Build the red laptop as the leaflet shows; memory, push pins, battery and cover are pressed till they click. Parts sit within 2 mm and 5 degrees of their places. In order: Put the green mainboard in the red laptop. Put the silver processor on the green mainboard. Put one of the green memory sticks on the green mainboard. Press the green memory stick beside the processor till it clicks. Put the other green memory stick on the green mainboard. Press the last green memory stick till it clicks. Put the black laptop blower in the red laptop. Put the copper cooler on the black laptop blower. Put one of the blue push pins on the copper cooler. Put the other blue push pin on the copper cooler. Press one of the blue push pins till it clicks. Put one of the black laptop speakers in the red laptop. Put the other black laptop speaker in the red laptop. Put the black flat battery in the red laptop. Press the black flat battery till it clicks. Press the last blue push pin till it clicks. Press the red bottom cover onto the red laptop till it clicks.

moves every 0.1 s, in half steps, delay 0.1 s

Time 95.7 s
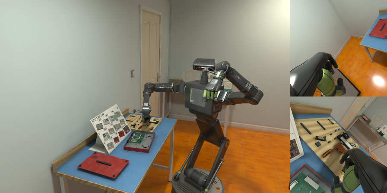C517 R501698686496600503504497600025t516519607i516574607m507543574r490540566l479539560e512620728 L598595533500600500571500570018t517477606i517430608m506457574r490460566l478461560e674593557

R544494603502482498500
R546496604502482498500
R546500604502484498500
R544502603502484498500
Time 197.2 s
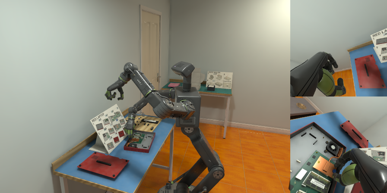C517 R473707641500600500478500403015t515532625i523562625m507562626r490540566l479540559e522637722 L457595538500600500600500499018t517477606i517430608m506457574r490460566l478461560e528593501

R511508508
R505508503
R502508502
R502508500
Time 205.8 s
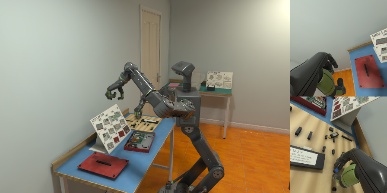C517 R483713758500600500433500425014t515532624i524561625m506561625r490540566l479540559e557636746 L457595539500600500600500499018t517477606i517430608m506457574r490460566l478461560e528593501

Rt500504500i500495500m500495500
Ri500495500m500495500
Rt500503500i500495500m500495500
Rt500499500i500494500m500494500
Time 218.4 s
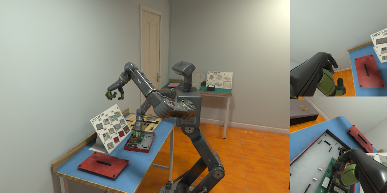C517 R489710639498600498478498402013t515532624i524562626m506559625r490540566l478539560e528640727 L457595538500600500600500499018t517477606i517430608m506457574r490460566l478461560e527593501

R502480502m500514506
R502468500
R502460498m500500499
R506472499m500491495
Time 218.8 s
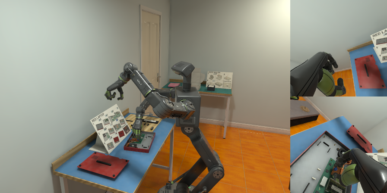C517 R489704639500600500478500402020t515532624i524562626m507573631r490540566l478539560e527636727 L456595538500600500600500499018t517477606i517430608m506457574r490460566l478461560e528593501

R504488501m500489495
Rm500493496
hold
Rm500499499
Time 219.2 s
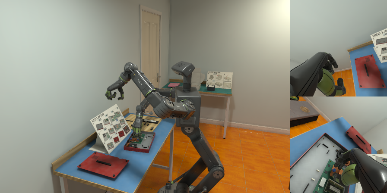C517 R489702639500600500478500402015t515532624i524562626m507562626r490540566l478539560e527635728 L457595538500600500600500499018t517477606i517430608m506457574r490460566l478461560e528593501

Lt501502504i500497506m499500504
Lt501511513i501486515m499495522
Lt500524517i503473516m498473543
Lt499531512i506473510m500448545
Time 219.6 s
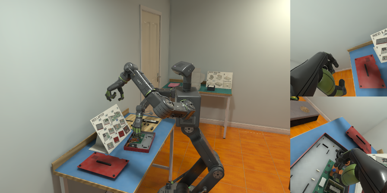C517 R489703639500600500478500402014t515532624i524562626m507562625r490540566l478539560e527635727 L457595538500600500600500499039t518487619i517415622m505452597r490460566l478461560e528593501

Lt500524504i506480502m499444528
Lt498512500m502461509
Lt498505499i502496499m502482500
hold
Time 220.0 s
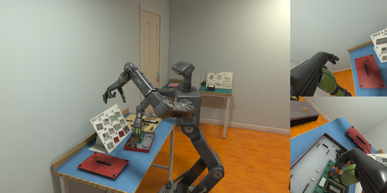C517 R489703639500600500478500402014t515532624i524562626m507562625r490540566l478539560e527635727 L457595538500600500600500499096t515511623i523395624m506396626r490460566l478461560e528593501

hold
Lm500499500
Lt500498501i500501501m500502500
R501484506 Lt500484501i500517501m500512500
R500460512 Li500516501
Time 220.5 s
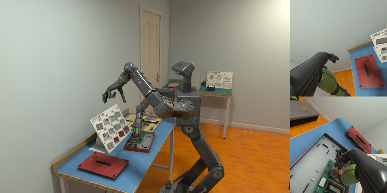C517 R489702639500600500478500402014t515532624i524562626m507562625r490540566l478539560e527635728 L457595538500600500600500499096t514509624i524398625m507397625r490460566l478461560e528593501

R497434521 Li500513500m500512500
R496414529 Lt501495500i500511500m500512500
R494406541 Lt500494499i500513500m500512500
R494406554 Lt500499498i500512500m500512500
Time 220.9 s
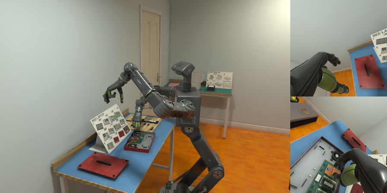C517 R488685645499600500478500402014t515532624i524562626m507562625r490540566l479539560e531627733 L457595538500600500600500499064t515495625i524418625m507414625r490460566l478461560e528593501

R492410566 Lt500492499i500512500m500512500
R489416574 Lt500490500i500505500m500512500
R486426583 Lt500489500i500505500m500507500
R485434589 Lt500489500i500503500m500505500
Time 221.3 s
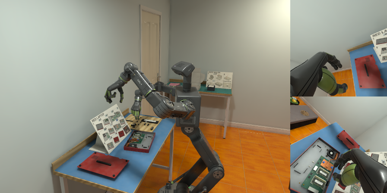C517 R485667661500600500478500402014t515532624i524562626m507562625r490540566l479539560e540621740 L457595538500600500600500499042t515485625i524428625m507428625r490460566l478461560e528593501

R486440593e537476521 Lt500500499i500502500m500501500e500500500
R484446595 Lt500496499i500505499m500504499r500499499l501499499
R485454599 Lt500496500i500501500m500502500r500499500l501500500
R483458602 Lt500496500m500501500
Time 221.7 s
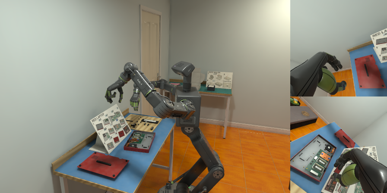C517 R482657678500600500478499402014t515532624i524562626m507562625r490540566l479539560e546617743 L457595539500600500600500499035t515481624i524432625m507430625r490460565l479461559e528593501

R483460602 Lt500496501r500500501
R483464604 Lt500497500i500502500m500502500r500501500
R485466601 Lt500501500i501500500m499500500
R484466597 Lt500499500i500499500m500499500
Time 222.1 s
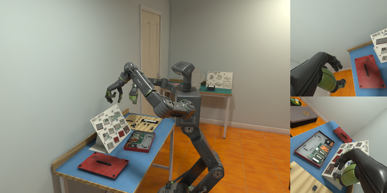C517 R477648703500600499478499402014t515532624i524562626m507562625r490540566l479539560e550616745 L457595539500600500600500499029t515476624i524432625m506432625r490460566l479461560e528593501

R486466583 Lm500499500
R489466562 Lt500499500
R495474537
R500488514
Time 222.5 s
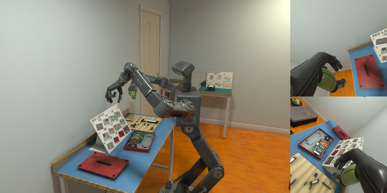C517 R475642717500600499478499402014t515532624i524562626m507562625r490540566l479539560e548614744 L457595539500600500600500499030t515475624i524430625m506431625r490460566l479461560e528593501

hold
hold
hold
hold
R502498498
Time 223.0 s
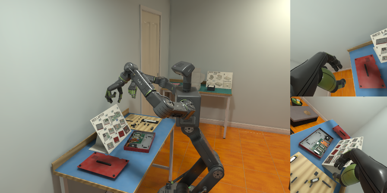C517 R475642718500600500478500402014t515532624i524562626m507562625r490540566l478539560e548614744 L457595539500600500600500499030t515475624i524430625m506431625r490460566l479461560e528593501

hold
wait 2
B499498496
B496492485
B491485470
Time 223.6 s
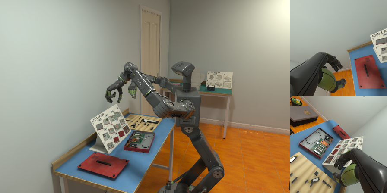C517 R477641720500600500477500403014t515533624i524562626m507562625r490540566l479539560e551613746 L456595541500600500600500497030t515475624i524430625m506431625r490460566l479461560e527593503

B486477456
B482471445
B479467436
B477465429
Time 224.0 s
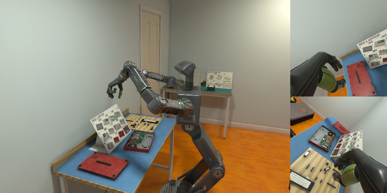C517 R499642743500600500464500407014t515533624i524562626m507562625r490540566l479539560e571614756 L455595568500600500599500484030t515475624i524430625m506431625r490460566l479461560e521592517

B476463426
B477464428
B478466432
B480469439
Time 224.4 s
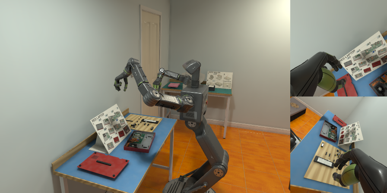C517 R545642776499600500443500418014t515532624i524562626m507562625r490540566l478539560e623613772 L461595617500600499592500461030t515475624i524430625m506431625r490460566l479461560e512593554

B483474448
B488480461
B493487475
B497495490
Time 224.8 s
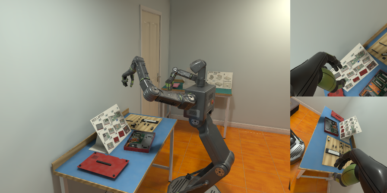C517 R571642787499600500434499425014t515532624i524562626m507562625r490540566l479539560e645613774 L469594640499600499587500451030t515475624i524430625m506431625r490460566l479461560e512593570

hold
hold
hold
R508498501
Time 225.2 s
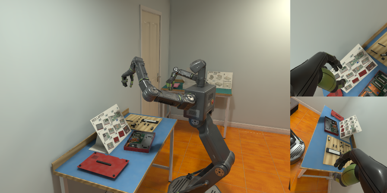C517 R571642787500600500433500426014t515533624i524562626m507562625r490540566l478539560e648613774 L467596640500600500587500450030t515475624i524430625m506431625r490460566l479461560e512593573

hold
hold
hold
hold
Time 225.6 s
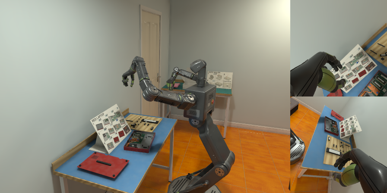C517 R572642787500600500433500426014t515532624i524562626m507562625r490540566l478539560e649614774 L469595641500600500587500450030t515475624i524430625m506431625r490460566l479461560e512593573

hold
L511518508500498500500
L526536524500496500500
L538548541500494500500
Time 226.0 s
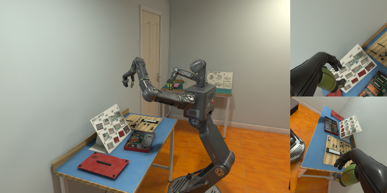C517 R572642787500600500433500426014t515532624i524562626m507562625r490540566l479539560e649613774 L470598642500600500587500451030t515475624i524430625m506431625r490460566l479461560e512593573

L548552553500494500500
L558554564500492500500
L561554570500492500500
L561554570500492500500e486492541
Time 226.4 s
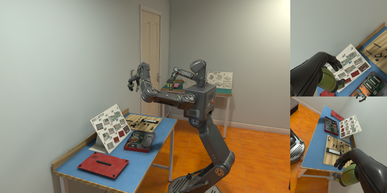C517 R572642787500600500433500426014t515532624i524562626m507562625r490540566l478539560e649614774 L482611656500600499590500456030t515475624i524430625m506431625r490460566l479461560e509595577

L561556568502492500500e487490546
L560560564502492500500e486494553
L558566562500492500500
L554570561500492500500
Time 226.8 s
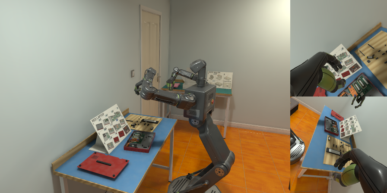C517 R572642787500600500433500426014t515532624i524562626m507562625r490540566l478539560e649613774 L493622669500600500592500461030t515475624i524430625m506431625r490460566l479461560e507594585

L551576557502492500500
L546580552502494500500
L543584546500494500500
L541588542500494500500e492522568
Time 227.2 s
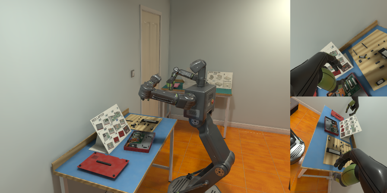C517 R572642788500600500433500426014t515533624i524562626m507562625r490540566l478539560e649613774 L505642683500600499594500466030t515475624i524430625m506431625r490460566l479461560e503598603

L536592539502496500500
L531594534502496500500
L529596530
L524600525500496500500
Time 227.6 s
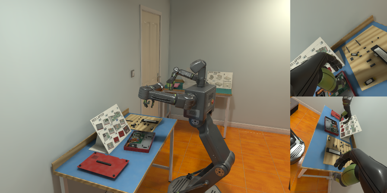C517 R572642788500600500433500426014t515532624i524562626m507562625r490540566l479539560e649614774 L512662691500600500595500469030t515475624i524430625m506431625r490460566l479461560e501606616

L521602521e501552548
L519602519502498500500e505554544
L517602516502498502500e506558540
L514598510e509562533
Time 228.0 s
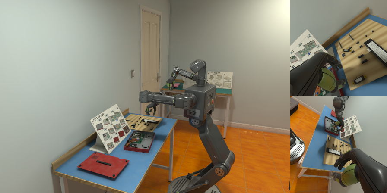C517 R572642788500600500433500426014t515532624i524562626m507562625r490540566l479539560e649613774 L516682696500600500596500471030t515475624i524430625m506431625r490460566l479461560e502615623

L509590509502498500500e510554529
L507572507502498500500r500499500e509544521
L505554503
L504524501
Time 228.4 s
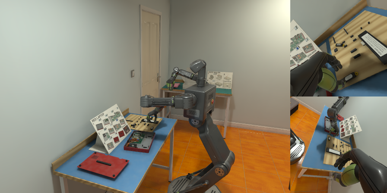C517 R572642788500600500433500426014t515532624i524562626m507562625r490540566l479539560e649614774 L518700698500600500596500472030t515475624i524430625m506431625r490460566l479461560e504626629

L502506498
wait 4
L499498496
hold
L499498496
hold
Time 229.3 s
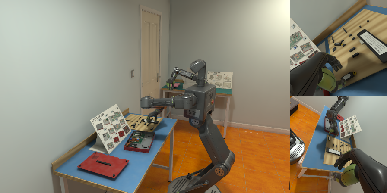C517 R572642787500600500433500426014t515532624i524562626m507562625r490540566l479539560e649614774 L518702698500600500596500472030t515475624i524430625m506431625r490460566l479461560e504629630

hold
L499518496
L499540494
L501544494
L499536496
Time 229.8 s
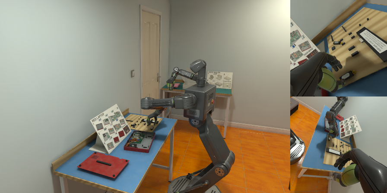C517 R572642787500600500433500426014t515532624i524562626m507562625r490540566l479539560e649614774 L517708698500600500596500472030t515475624i524430625m506431625r490460566l479461560e505633630

L502530498e505514507
L502526498
L502514498
hold
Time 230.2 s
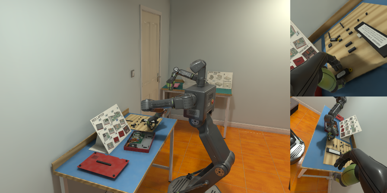C517 R572642788500600500433500426014t515532624i524562626m507562625r490540566l479539560e649613774 L517714697500600500596500472030t515475624i524430625m506431625r490460566l479461560e506636631

hold
hold
Lt500495500i500505500m500505500
hold
Li500505500
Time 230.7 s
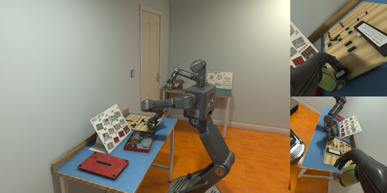C517 R572642787500600500433500426014t515532624i524562626m507562625r490540566l479539560e649613774 L517715697500600500596500472023t515472624i524434625m506434625r490460566l479461560e506636630

Lt500496500i500505500m500505500
Lt500496500i500505500m500505500
Li500505500m500505500
Lt500501500i500506500m500502500
